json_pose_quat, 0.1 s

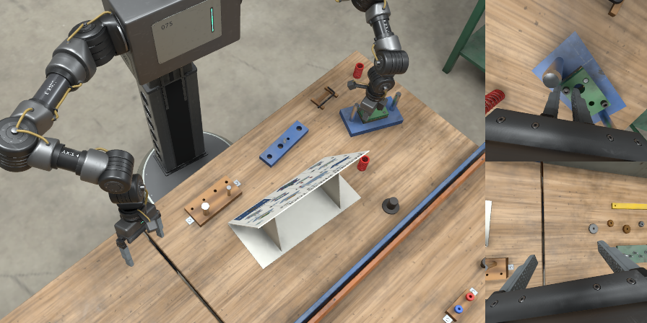R 560 -391 271, 40 -11 -91, 35 -90 26, 110. L 449 511 69, 0 0 -100, -39 92 0, 21. Base. Camera 1124 -446 1679, -40 26 -88, 53 85 1
{"right": {"position": [0.560, -0.391, 0.271], "rotation": [0.097, 0.955, 0.204, 0.191], "gripper": 0.110}, "left": {"position": [0.449, 0.511, 0.069], "rotation": [0.001, -0.200, 0.980, 0.001], "gripper": 0.021}, "base": [0.000, 0.000, 0.000]}

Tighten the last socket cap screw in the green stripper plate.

{"left": {"rotation": [0.000, -0.234, 0.972, 0.001], "gripper": 0.000}}
